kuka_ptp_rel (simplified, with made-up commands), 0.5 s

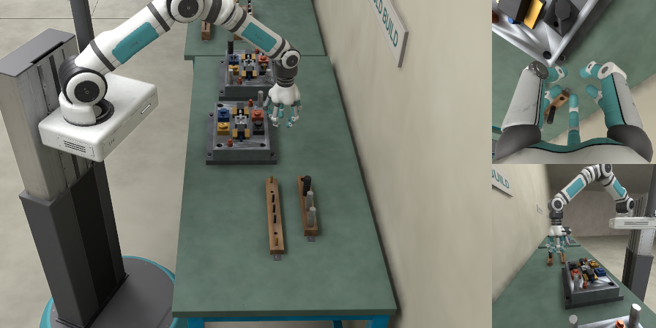R joints -46 52 79 1 49 36, 498 461 1013, -1 1 -100, 98 17 0, 43, tips 0 -30 147, 28 -10 147, 17 24 147, -18 24 146, -28 -10 146. Torso joints 846. Base. Camera 1019 -1078 2164, -30 71 -64, 92 40 1

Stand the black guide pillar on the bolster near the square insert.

PTP_REL {A1 10.48, A2 0.30, A3 -0.53, A4 0.00, A5 0.29, A6 -10.48}
GRIP(43.5)
